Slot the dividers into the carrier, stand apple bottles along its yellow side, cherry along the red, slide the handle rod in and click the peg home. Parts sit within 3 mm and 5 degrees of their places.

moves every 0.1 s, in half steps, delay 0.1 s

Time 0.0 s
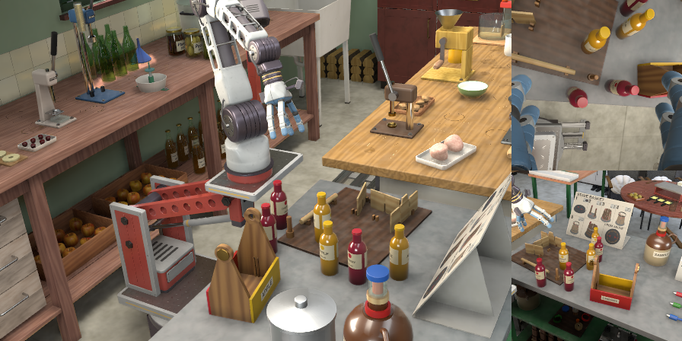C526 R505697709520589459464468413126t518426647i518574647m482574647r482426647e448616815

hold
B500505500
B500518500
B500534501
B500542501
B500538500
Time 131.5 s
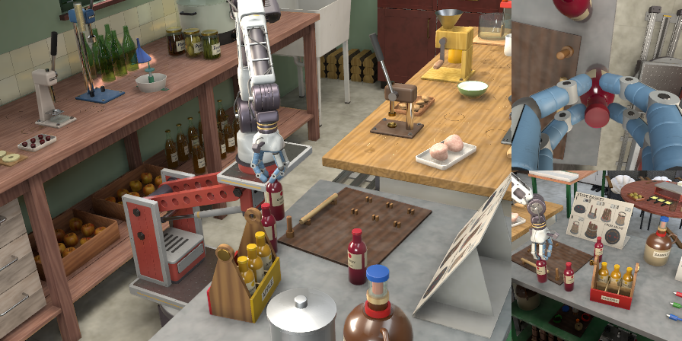C526 R488726701498600496411500545010t518487645i518513644m482518647r482482647e481606779

R445426453500514500500t500522488i500469481m500461476r500539477
R440428446500516500500t500516491i500478486m500462477r500538478
R437436440500516500500t500509495i500487492m500470484r500530484
R434444436502516501500t500502499i500496498m500479491r500521491
R433452429502516501500t500495501i500505502m500489496r500511496
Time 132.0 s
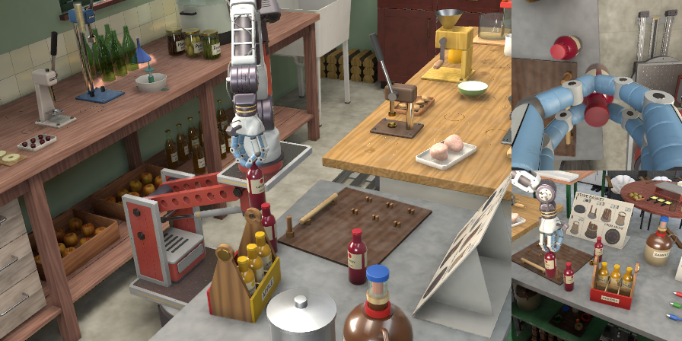C526 R472708687497600496418500557000t518493642i518504641m482516647r482483647e479607774

R434458424500516500500t500491503i500511504m500495498r500505498
R436464419500516500500
R441468415500514500500t500505498i500494497m500481492r500519492
R449474408500512500500t500518491i500476487m500467483r500533483
R457478405500510500500t500523487i500470481m500461476r500540476
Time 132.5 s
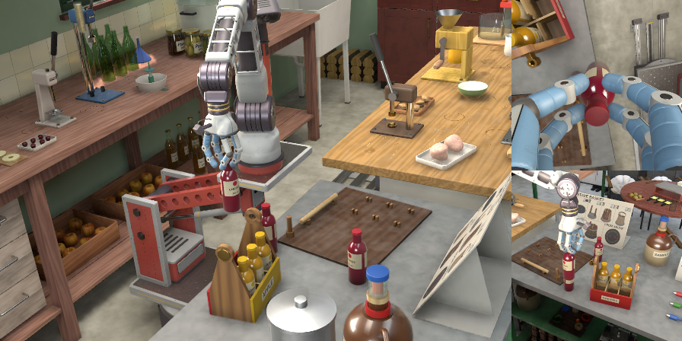C526 R455699665497600497426500568002t518490643i518508642m482517647r482482647e473612755

R470488407500510500500t500514493i500481489m500464480r500536480
R481496411499510502500t500506497i500491496m500473487r500527487
R503508418497508501500t500499500i500500501m500482493r500518493
R519520429498508499500t500493502i500510504m500492497r500507497
R532528442500508500500t500492503i500512504m500495498r500505498
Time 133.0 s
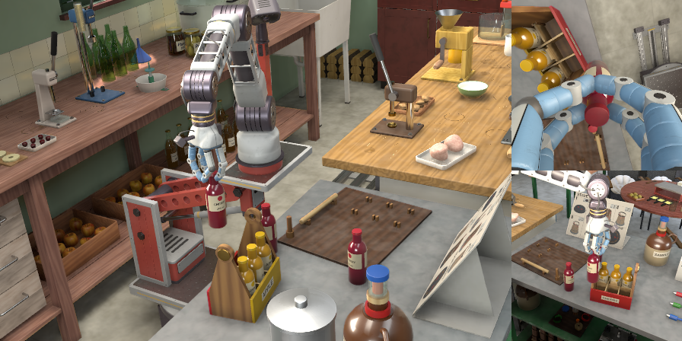C526 R450699641496600497433499574000t518492642i518505641m482517647r482482647e470622734

R540534458500508500500t500498501i500503501m500488495r500512495
R543532473498508499500t500512495i500484492m500473487r500527487
R538526484498506499500t500523488i500469482m500461477r500539477
R529516493m500461476r500539477
R519510499500502500500t500510495i500486493m500469483r500531484
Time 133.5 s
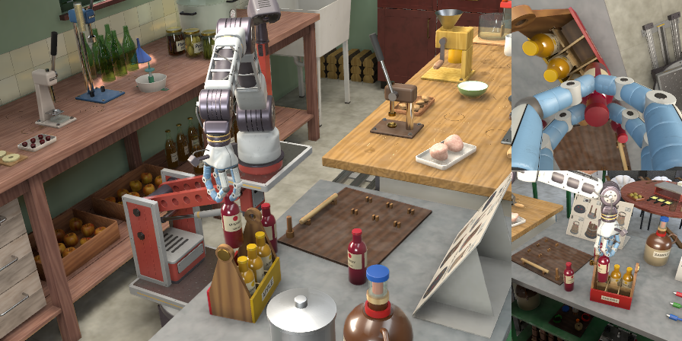C526 R460708632496600497438499578000t518494642i518504640m482516647r482483646e473627727

Rt500503498i500495498m500478489r500522490
R502498501t500496501i500505502m500487495r500513495
Rt500491503i500512504m500495498r500505498
Ri500511504
Rt500505498i500494497m500480491r500520492
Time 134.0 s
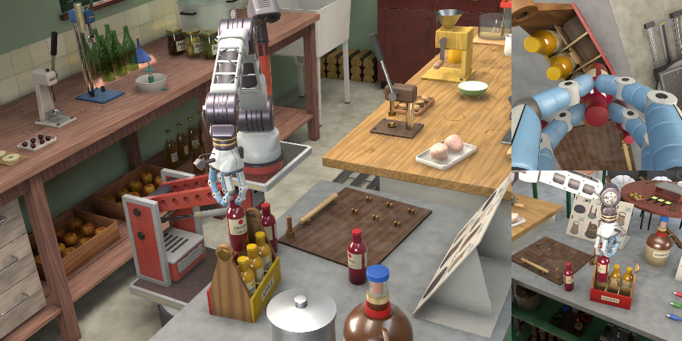C526 R462710632495600497438499579008t518487644i518511643m482518647r482481647e474627727

Rt500519491i500475487m500467482r500533483
Rt500523488i500470482m500461476r500539477
Rt500515492i500479487
Rt500508495i500488493m500469484r500530484
Rt500501499i500497499m500478491r500521491
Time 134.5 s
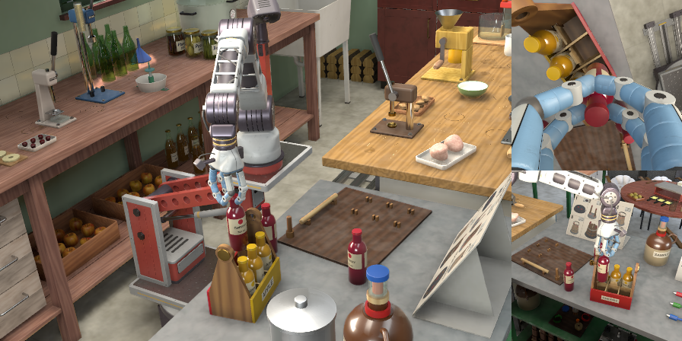C526 R462710632495600497438499579000t518494642i518504640m482516646r482483646e474627727

Rt500495502i500506503m500488496r500512496
Rt500491503i500512505m500495498r500505498
Rr500505498
Rt500506497i500492496m500479490r500521491
Rt500520490i500474485m500465481r500535481
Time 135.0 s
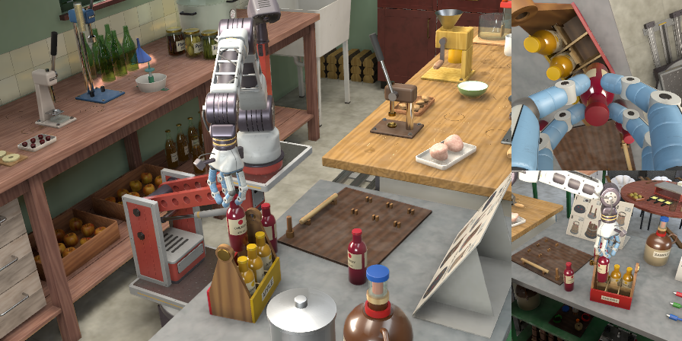C526 R462710632495600497438499579013t518485644i518514645m482518647r482481647e474627727

Rt500522488i500470481m500461476r500539476
Rt500514492i500480487m500462477r500538477
Rt500507497i500489495m500470485r500529485
Rt500501500i500498500m500479491r500520491
Rt500494502i500507503m500489496r500511496
Rt500490504i500512505m500495499r500505499
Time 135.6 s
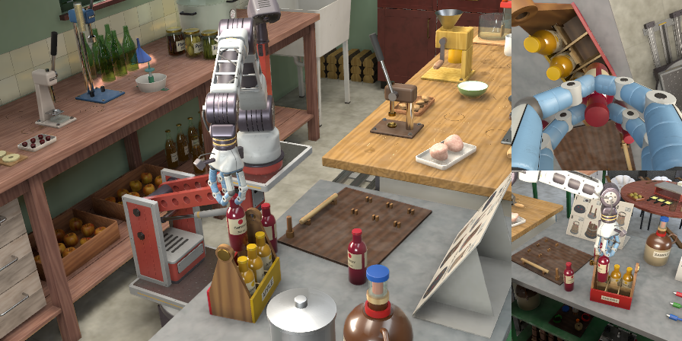C526 R462710632495600497438499579000t518492642i518505641m482517647r482482647e474627727

Rt500492503m500495498r500505498
Rt500505498i500494497m500482492r500518492
Rt500519491i500475487m500467483r500533483
Rt500523488i500469481m500460476r500540477
Rt500514492i500481488m500463478r500536479
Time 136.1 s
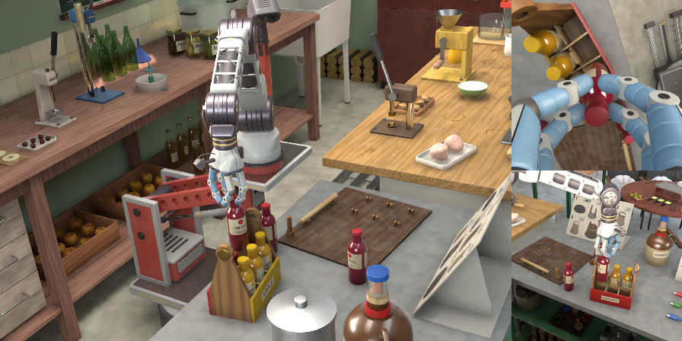C526 R462710632495600497438499579000t518493641i518504640m482516647r482483646e474627727

Rt500506497i500490495m500472486r500528486
Rt500499500i500499500m500481492r500519492
Rt500493503i500509504m500491497r500509497
Rt500491503i500512505m500495498r500505498
Rt500497501i500505502m500490496r500510496
Rt500511495i500486493m500474488r500526488
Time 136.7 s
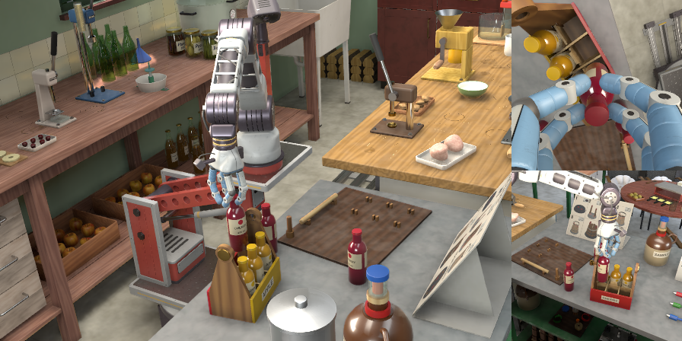C526 R462710632495600497438499579011t518486644i518513644m482518647r482481647e474627727

Rt500522488i500470482m500462477r500538478
Rt500520490i500473484m500461476r500539477
Rt500510495i500485492m500468482r500532483
Rt500503499i500495498m500477490r500524490
Rt500496502i500504502m500486495r500514495
Rt500491503i500512504m500495498r500505498
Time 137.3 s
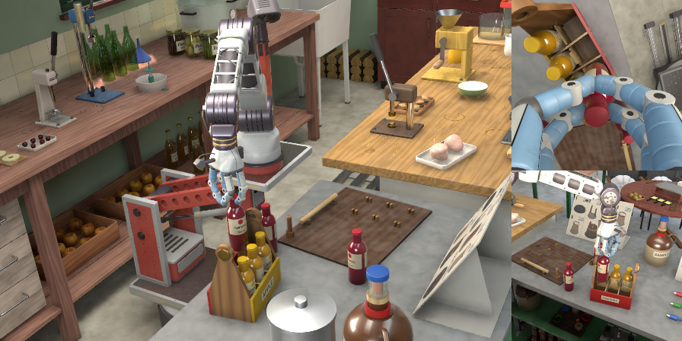C526 R462710632495600497438499579000t518493642i518505641m482517647r482482647e474627727

Rt500492503i500511504
Rt500501500i500499500m500486495r500514495
Rt500515493i500480490m500471486r500529486
Rt500524487i500468481m500460476r500540476
Rt500517490i500476485m500461476
